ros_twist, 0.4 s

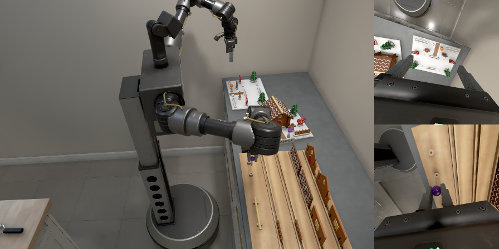R 426 -241 144, 0 0 -100, 99 -10 0, 20. L 441 455 333, 0 0 -100, 0 100 0, 110. Base. Camera 154 -1089 1189, -2 74 -67, 99 -7 -10

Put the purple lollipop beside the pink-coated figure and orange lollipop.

right_twist: {linear: {x: 0.001, y: -0.003, z: 0.004}, angular: {x: 0.00, y: 0.00, z: 0.00}}
right_gripper: {position: 0.000}
left_twist: {linear: {x: 0.000, y: 0.000, z: 0.000}, angular: {x: 0.00, y: 0.00, z: 0.00}}
left_gripper: {position: 0.110}
cmd_vel: {linear: {x: 0.000, y: 0.000}, angular: {z: 0.000}}
